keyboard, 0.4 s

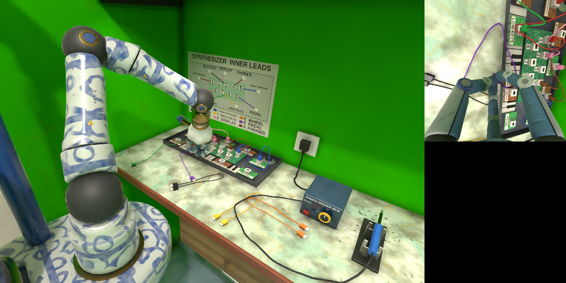R -39 466 787, -6 93 37, 90 -11 42, 3, tips 0 -4 142, 12 1 145, -12 1 145. Base. Camera 1427, 1 47 88, 100 -3 0

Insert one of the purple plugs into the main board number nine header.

> d79 r13 w36 i3 q9 l17 x3
